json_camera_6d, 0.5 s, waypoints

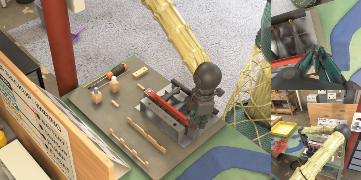R 219 117 1297, -1 69 72, 20 71 -68, 10. Camera 1108, 1 -70 -72
{"arm": {"position": [0.219, 0.117, 1.297], "rotation": [0.980, -0.135, 0.148, 0.199, 0.709, -0.676], "gripper": 0.010}}

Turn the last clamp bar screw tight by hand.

{"arm": {"position": [0.215, 0.124, 1.291], "rotation": [0.665, 0.547, -0.508, -0.747, 0.480, -0.460], "gripper": 0.000}}
